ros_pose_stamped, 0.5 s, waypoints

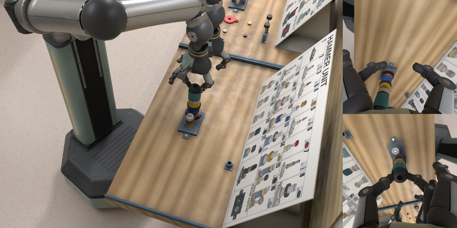R 467 48 974, -1 0 -100, -98 -18 2, 25, tips 0 -22 143, 23 78 145, 0 21 146, -23 78 145. L 417 180 926, 1 -1 -100, 77 64 0, 53, tips 0 37 133, 23 -102 129, 0 -35 134, -23 -103 129. Camera 1014 -663 1945, -42 46 -78, 74 67 0
right_pose: {position: {x: 0.4667, y: 0.0484, z: 0.9742}, orientation: {x: 0.768, y: -0.641, z: -0.004, w: 0.006}}
right_gripper: {position: 0.0246}
right_thumb: {thumb_x: 0.0000, thumb_y: -0.0216, thumb_z: 0.1435}
right_index: {index_x: 0.0230, index_y: 0.0779, index_z: 0.1446}
right_middle: {middle_x: 0.0000, middle_y: 0.0207, middle_z: 0.1463}
right_ring: {ring_x: -0.0230, ring_y: 0.0782, ring_z: 0.1453}
left_pose: {position: {x: 0.4174, y: 0.1803, z: 0.9257}, orientation: {x: 0.425, y: 0.905, z: -0.001, w: 0.004}}
left_gripper: {position: 0.0534}
left_thumb: {thumb_x: 0.0000, thumb_y: 0.0366, thumb_z: 0.1331}
left_index: {index_x: 0.0230, index_y: -0.1025, index_z: 0.1290}
left_middle: {middle_x: 0.0000, middle_y: -0.0345, middle_z: 0.1342}
left_ring: {ring_x: -0.0230, ring_y: -0.1027, ring_z: 0.1291}

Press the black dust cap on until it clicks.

right_pose: {position: {x: 0.4690, y: 0.0421, z: 0.9850}, orientation: {x: 0.768, y: -0.641, z: -0.004, w: 0.006}}
right_gripper: {position: 0.0400}
right_thumb: {thumb_x: 0.0000, thumb_y: -0.0309, thumb_z: 0.1437}
right_index: {index_x: 0.0230, index_y: 0.0869, index_z: 0.1407}
right_middle: {middle_x: 0.0000, middle_y: 0.0308, middle_z: 0.1457}
right_ring: {ring_x: -0.0230, ring_y: 0.0872, ring_z: 0.1403}
left_pose: {position: {x: 0.4172, y: 0.1802, z: 0.9254}, orientation: {x: 0.425, y: 0.905, z: -0.001, w: 0.004}}
left_gripper: {position: 0.0539}
left_thumb: {thumb_x: 0.0000, thumb_y: 0.0364, thumb_z: 0.1334}
left_index: {index_x: 0.0230, index_y: -0.1016, index_z: 0.1292}
left_middle: {middle_x: 0.0000, middle_y: -0.0344, middle_z: 0.1339}
left_ring: {ring_x: -0.0230, ring_y: -0.1026, ring_z: 0.1292}
